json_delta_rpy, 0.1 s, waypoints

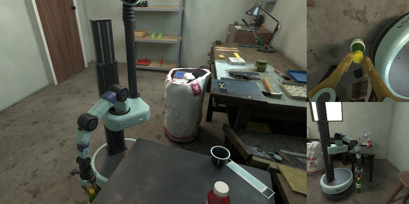R 170 -251 239, -1 1 -100, -50 87 1, 26. Camera 918 -297 1167, -75 45 -49, 51 86 0

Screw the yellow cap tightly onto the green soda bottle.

{"arm": {"position": {"x": -1.4, "y": -0.4, "z": -5.2}, "rotation": {"roll": 0.2, "pitch": -0.5, "yaw": -0.7}}}
